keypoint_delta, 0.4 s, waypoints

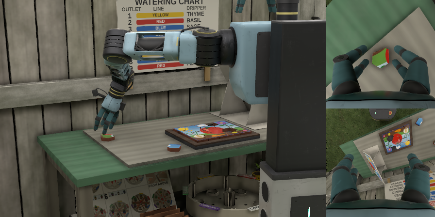R 345 41 1771, 0 100 0, -99 0 -14, 112, tips 19 -66 131, 19 66 131, -19 66 131, -19 -66 131. L -235 482 1739, -37 92 8, 22 0 97, 56, tips 19 36 131, 19 -37 131, -19 -36 131, -19 36 131. Base. Camera 545, 0 23 97, 100 1 0

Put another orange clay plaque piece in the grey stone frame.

R500500500 L496520500502498507496499500t500500500i500499500m500500500r500501500 B500500500
